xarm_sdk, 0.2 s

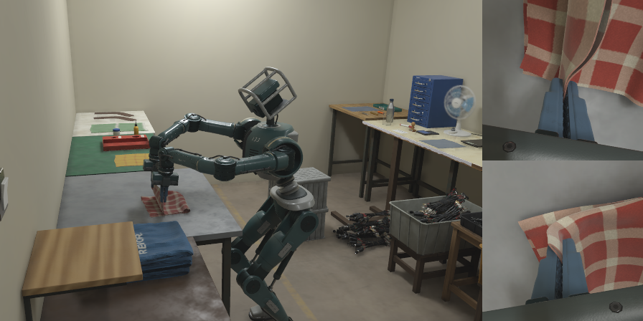R 575 -101 873, 10 1 -99, -99 0 -10, 3. L 560 91 871, 11 1 -99, -99 2 -11, 3. Base. Camera 833 2000 1639, -30 -91 -29, -95 31 2
right.set_servo_cartesian([575.2, -100.8, 872.9, -174.0, 0.5, -90.1])
right.set_gripper_position(24)
left.set_servo_cartesian([560.3, 90.8, 870.9, -173.7, 0.5, -91.1])
left.set_gripper_position(21)
base.move(0.0, 0.0, 0.0)

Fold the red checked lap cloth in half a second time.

right.set_servo_cartesian([583.4, -100.2, 867.6, -174.9, 0.4, -90.2])
right.set_gripper_position(12)
left.set_servo_cartesian([566.4, 90.3, 863.5, -174.8, 0.8, -91.1])
left.set_gripper_position(1)
